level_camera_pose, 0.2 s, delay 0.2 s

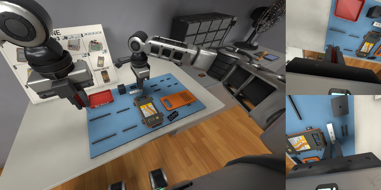R -15 352 386, 0 100 0, -40 0 91, 10. L -182 249 193, 0 100 1, 91 0 41, 12. Base. Head -15 47. Camera 405, 0 74 68, 100 0 0
R496588347500600500460500591010 L455562298500600501591500541012 B500500500 E500500

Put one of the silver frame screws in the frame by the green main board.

R496589347500600500460500592010 L455562298500600500591500541000 E499500
